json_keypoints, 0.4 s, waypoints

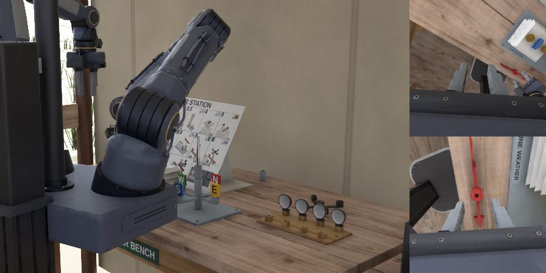R 293 56 73, 0 0 -100, 97 -24 0, 46. L 402 300 315, 0 0 -100, 21 -98 0, 34. Base. Camera -959 -997 533, 83 53 -19, 54 -84 0
{"right": {"points": [292.3, 56.7, 193.5, 260.6, 64.1, 73.4, 324.4, 48.4, 73.6]}, "left": {"points": [402.0, 300.4, 434.6, 407.9, 274.1, 314.7, 396.7, 326.6, 314.6]}, "base": [0.0, 0.0, 0.000]}

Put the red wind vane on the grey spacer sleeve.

{"right": {"points": [290.5, 57.3, 136.2, 258.6, 64.6, 16.2, 322.4, 48.9, 16.2]}, "left": {"points": [402.0, 299.8, 434.7, 407.8, 273.6, 314.7, 396.6, 326.1, 314.7]}, "base": [0.1, 0.2, 0.000]}
